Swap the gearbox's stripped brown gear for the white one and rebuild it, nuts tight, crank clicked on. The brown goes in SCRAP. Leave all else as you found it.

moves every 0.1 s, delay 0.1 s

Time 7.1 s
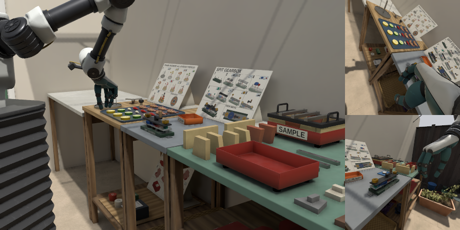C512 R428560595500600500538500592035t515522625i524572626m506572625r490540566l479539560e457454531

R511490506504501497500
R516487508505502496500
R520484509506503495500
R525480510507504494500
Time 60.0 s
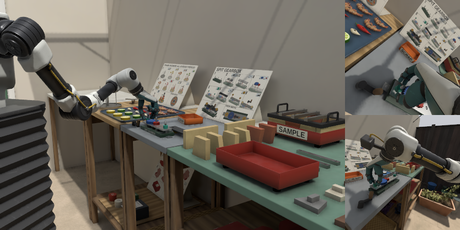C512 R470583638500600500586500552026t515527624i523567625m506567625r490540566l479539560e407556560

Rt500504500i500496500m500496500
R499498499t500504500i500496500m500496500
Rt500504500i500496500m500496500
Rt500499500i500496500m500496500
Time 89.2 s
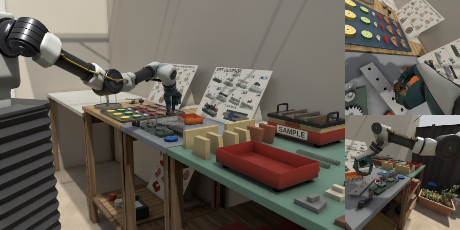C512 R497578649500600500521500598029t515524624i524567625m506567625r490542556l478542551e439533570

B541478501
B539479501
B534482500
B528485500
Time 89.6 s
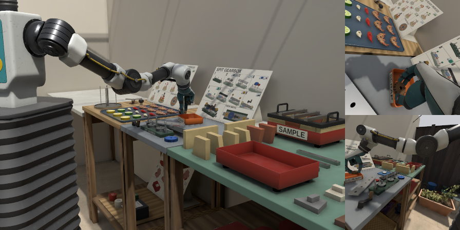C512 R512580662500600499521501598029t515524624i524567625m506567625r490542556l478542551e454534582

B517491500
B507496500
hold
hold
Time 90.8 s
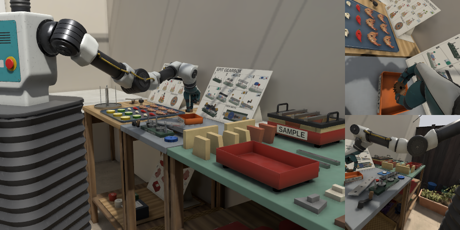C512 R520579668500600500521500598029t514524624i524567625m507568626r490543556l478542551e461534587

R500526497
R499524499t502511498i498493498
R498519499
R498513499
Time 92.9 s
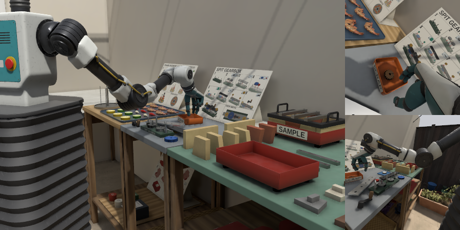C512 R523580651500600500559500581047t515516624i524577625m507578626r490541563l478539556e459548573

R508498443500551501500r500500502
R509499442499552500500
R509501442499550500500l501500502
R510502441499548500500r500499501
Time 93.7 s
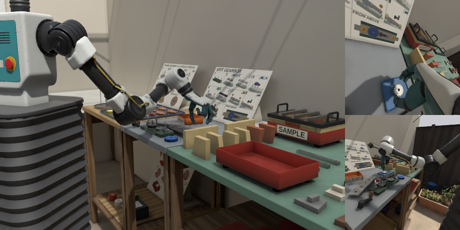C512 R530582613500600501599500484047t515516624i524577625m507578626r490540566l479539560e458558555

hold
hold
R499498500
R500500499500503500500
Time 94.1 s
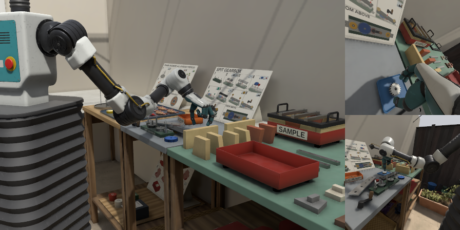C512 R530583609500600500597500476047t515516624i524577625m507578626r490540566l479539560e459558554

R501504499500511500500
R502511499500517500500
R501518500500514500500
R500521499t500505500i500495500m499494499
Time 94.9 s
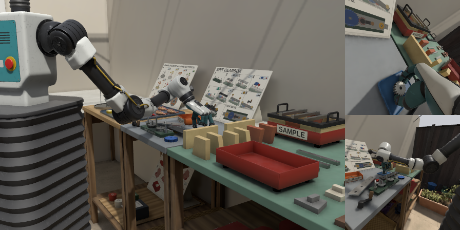C512 R532592609500600500591500459036t515521624i524572625m506572625r490540566l479539560e457558558

Rt500504500i500495500m500495500
Rt500501500i500495500m500495500
Rt500503499i500499499m500499499
Rt500508498i500498499m500498499r500501498l500500499
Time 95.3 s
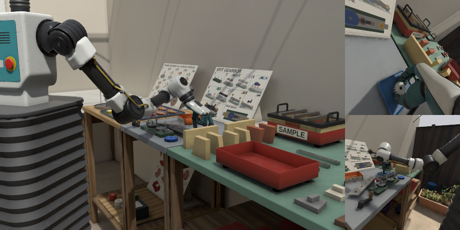C512 R532592609500600500591500460031t515522625i524568626m506567626r490540566l479539560e457558558

Rt501513497i499497499m500497498r500500497l500500497
R498491500500499500500i499495499m500495498r500500497
R498481500500497500500t501511498i499494499r500500497l501500497
R495467505500490500500r500500497
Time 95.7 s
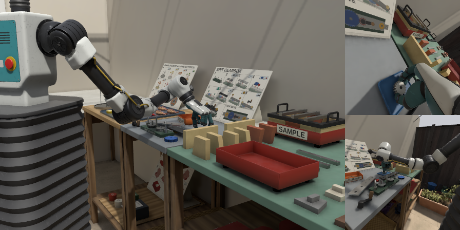C512 R531590609500600500592500460029t515524624i524568625m506568625r490540563l479539557e457558558

R490456512500482500500r500500497l501501498
R483453524500473500500r500500497l500500498
R476458534500468500500
R471469541500466500500r500501497l500500498
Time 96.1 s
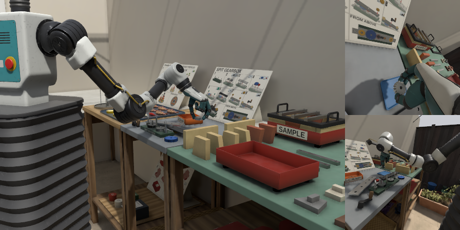C512 R527575615500600500599500485029t515524624i524568625m506568625r491540560l479540554e458557558

R468477546500465500500
R467485547500465500500
R467491548501467500500r499501499l500501499
R470499541501473500500
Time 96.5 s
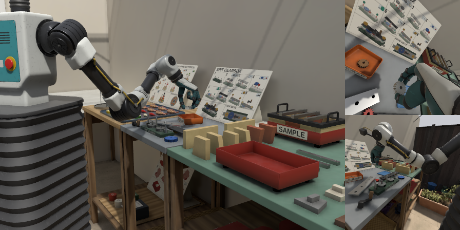C512 R516568632500600499596500529029t515524624i524568625m506568625r491541557l479540553e453557566

R476504533501480500500
R485505520500488500500r500501499l500501499
R492502509
R497499502
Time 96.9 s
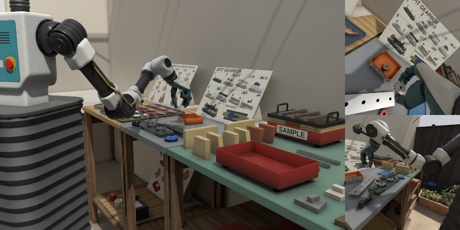C512 R508570643500600499586501550029t515524624i524568625m506568625r490542557l478541552e447557572

R499499499501500500500
hold
R499498499
B498501500
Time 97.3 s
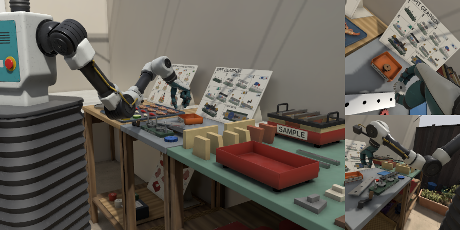C512 R508570644500600500586500552029t515524624i524568625m506568625r490542556l478542551e447558572

B490505500
B477512500
B463518500
B454523500
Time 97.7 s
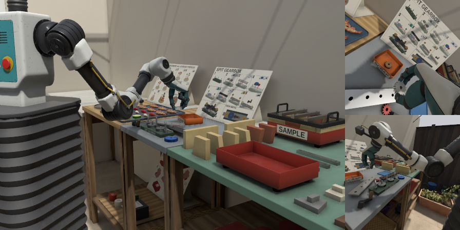C512 R506571641499600500586501551029t515524624i524568625m506568625r490542556l478542551e443558568

B449525500
B450525500
B458521500
B470516500
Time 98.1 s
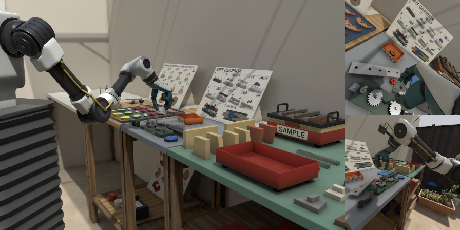C512 R485569623500600501586500551029t515524624i524568625m506568625r490542556l478542551e426558554

B484508500
hold
hold
hold
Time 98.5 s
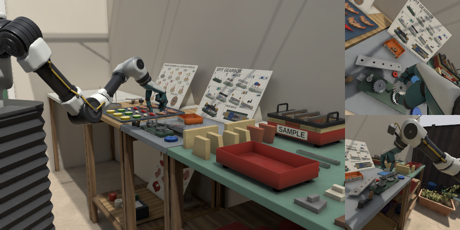C512 R480569619500600500586500551029t515524624i524568625m506568625r490542556l478542551e420557548

hold
hold
hold
hold
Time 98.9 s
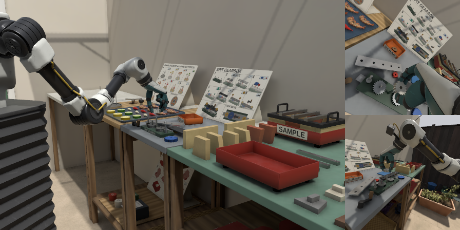C512 R481570620500600500586500551029t515524624i524568625m506568625r490542556l478542551e420558548

hold
hold
hold
hold
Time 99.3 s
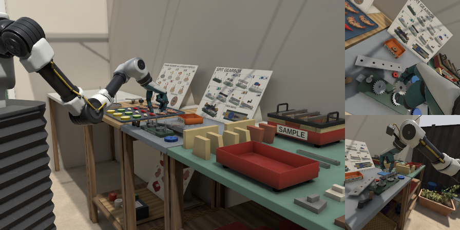C512 R481570620500600500586500551029t515524624i524568625m506568625r490542556l478542551e420558548

R498505499
R498511500
R498510500
R498503500
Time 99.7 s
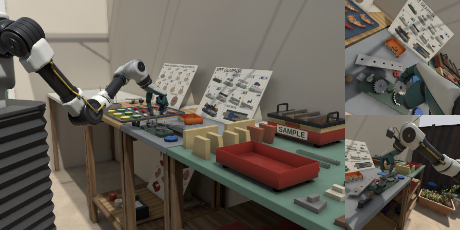C512 R481573620500600500586500552029t515524624i524568625m506568625r490542556l478542551e419558547

hold
hold
hold
R498500499
R497502499
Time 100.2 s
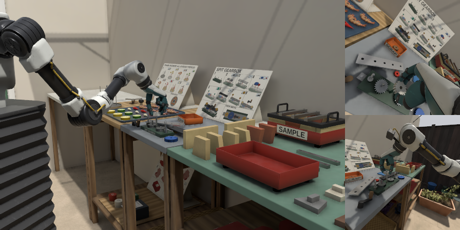C512 R481573620500600500586500551029t515524624i524568625m506568625r490542556l478542551e419559547

R497504499
R498503500
R499504500
R499505500
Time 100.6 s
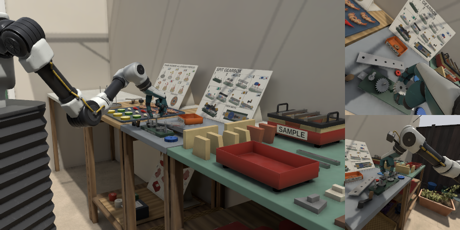C512 R480575620500600500586500551029t515524624i524568625m506568625r490542556l478542551e418559547

hold
hold
hold
R498512499
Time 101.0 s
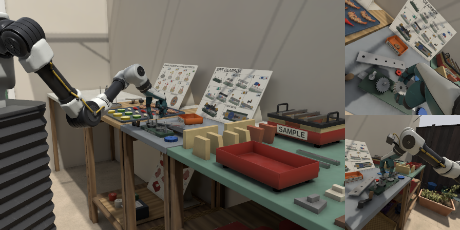C512 R480577620500600500586500551029t515524624i524568625m506568625r490542556l478542551e418560546

R498525499
R498533499
R499528500
R499517500
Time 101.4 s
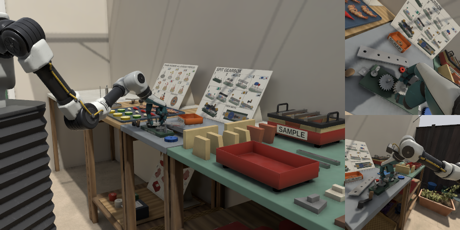C512 R480584620500600500586500551029t515524624i524568625m506568625r490542556l478542551e416561544

hold
hold
Rt501508499i500495499m500496499r500501500
R498498500t500503500i500498500m500499500
R498497500t500499500i500501500m500501500r500499500
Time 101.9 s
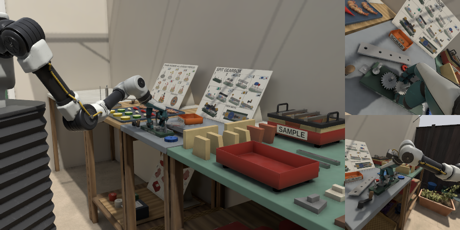C512 R480589620500600500586500551029t515524624i524568625m506568625r490542556l478542551e416562543

R498495499t500497500i500503500m500503500r500499500
R499485499t500495500i500505500m500505500
R499473499t500492500i500509500m500509500r500499504l500499501
R499462500t500495500i500507500m500507500l501498505
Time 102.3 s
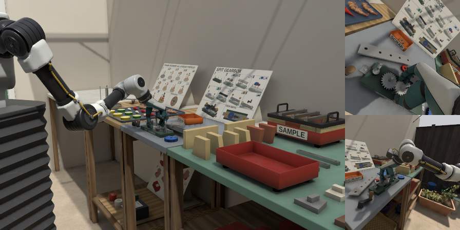C512 R480588620499600500586500552035t515521624i524571626m506571625r490542556l478542551e416562543

R500460502t500497500r500499507l500499504
R503466512500495500500t500495500i500505500m500505500l500499503
R508478525500489500500r500500504l500500502
R512490540500482500500
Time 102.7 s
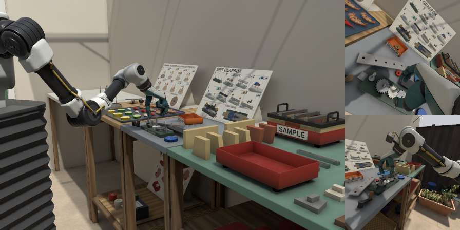C512 R480576621500600500586500552047t515516624i524578626m507578625r490540562l478540555e419558548

R515499549500477499500r500500502l500500502
R515508551500475499500
R513516547500475499500l500500502
R509522533501480499500l501499502
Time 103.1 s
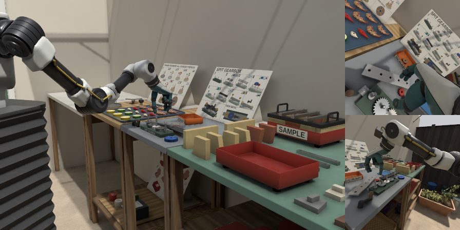C512 R486574638500600499568501574055t515512624i524582626m507582625r490540566l478540558e423548559

R505523520501486499500l501500501
R502516508501493500500l501500501
hold
hold
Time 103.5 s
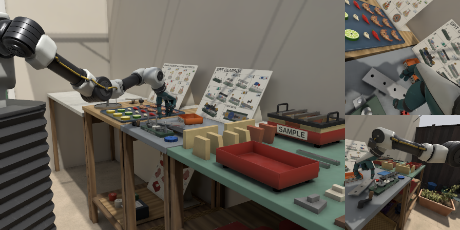C512 R489582648500600499551501586056t515512624i524582626m507582625r490540566l479539559e426539566

R498499499501500499500
hold
hold
hold
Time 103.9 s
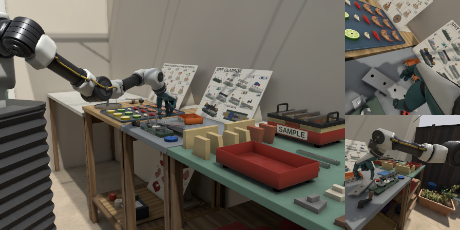C512 R489582648500600500551500586056t515512624i524582626m507582625r490540566l479539560e426539566

R498503499
R498509499500499500500
R498518499
R499521500t500505500i500495500m500495500
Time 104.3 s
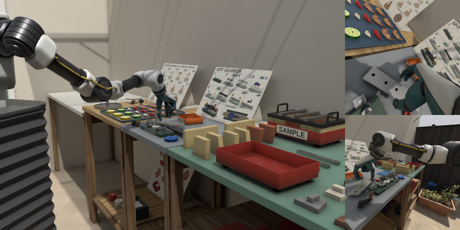C512 R489585648500600500550500586056t515512624i524582626m507582625r490540566l479539560e426540566

R499516500
R499507500t500505500i500495500m500495500
Rt500504500i500494500m500495500
R498499499t500504500i500494500m500495500
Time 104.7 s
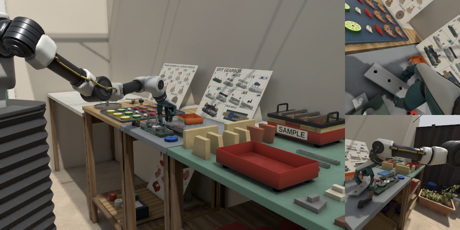C512 R489591648500600500550500586045t515516625i524576626m506577625r490540566l479539560e426539566

Rt500504500i500494500m500495500
Rt500501500i500498500m500499500
Rt501508499i499496499m500498499r500500499l500500499
Rt501515497i499493498m500495498r500500497l500500497
Rt502519496i499491498m499493498
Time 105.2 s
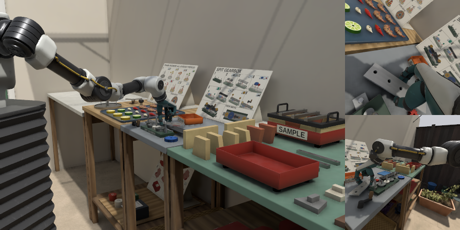C512 R489591648500600500550500586041t515517625i524573626m507574625r490540566l479539560e426539566

Rr500500497l501500497
Rt501518496i499490498m500491498r500500497l501500498
Rm500491498l500500498
R498496499i499489498r500500497l500500498
R498489499500501500500
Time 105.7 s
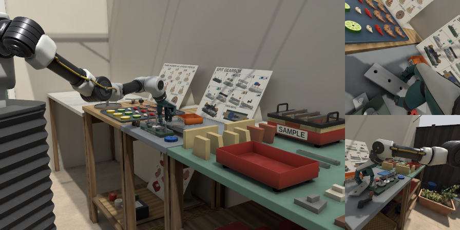C512 R489591648500600500550500586039t515519624i524573626m507573625r491540561l479540555e426539566

R498478497500503500500r500500497l500501498
R496465489500509500500
R493457478500515500500
R488460464500522500500t502518497i499490498r499501499l500501498
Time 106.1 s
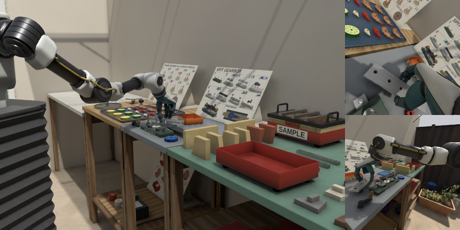C512 R489587648500600500552500585039t514519624i524572626m506573625r491540559l479540553e425541565

R485469454500525500500
R483483449499524500500
R484491452499521500500r500501499
R487500461499516501500
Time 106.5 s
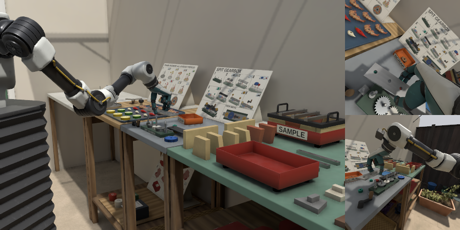C512 R484574632500600501576499565039t515518624i524572626m506573625r490541557l478541551e421553555

R491505472499511501500
R495505485499506500500r500502499
R497501494
R498498499500501500500
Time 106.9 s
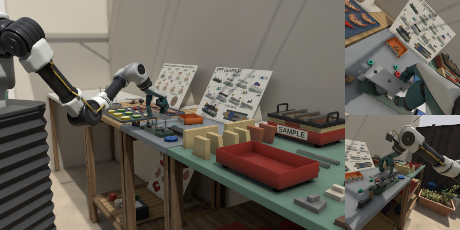C512 R481575620500600500586500552039t515518624i524572626m506573625r490542556l478541551e418559547

hold
hold
R499499499
R499501499500501500500
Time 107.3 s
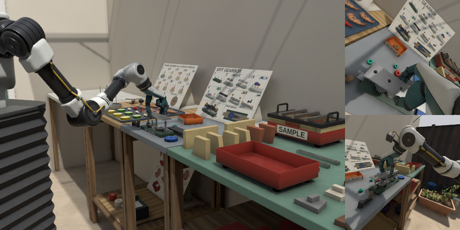C512 R480575620500600500586500551039t515518624i524572626m506573625r490543556l478541551e418559547

R499503499
R499503500
R499502500
R499502500
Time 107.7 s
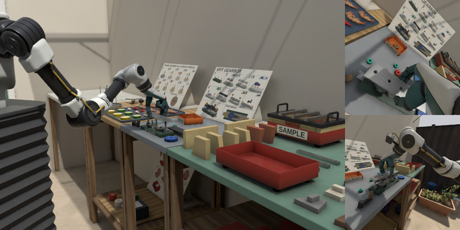C512 R481577620500600500587500550039t515518624i524572626m506573625r490543556l478541551e418559547

R499501500
R499501500
R498500499
R497500498
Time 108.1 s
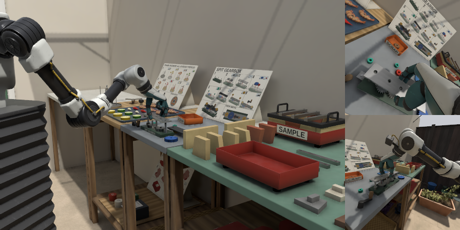C512 R481578620500600500586500550039t515518624i524572626m506573625r490543556l478541551e418560546

R497500498
R499500499
R499500500
hold
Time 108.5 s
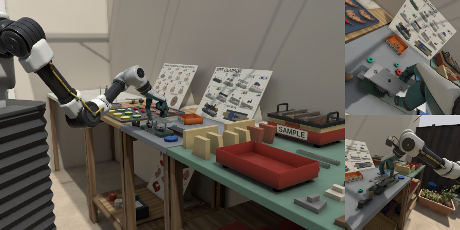C512 R480579620500600500586500550039t515519624i524572626m506573625r490543556l478541551e417560546

hold
hold
R499507499
R499516499
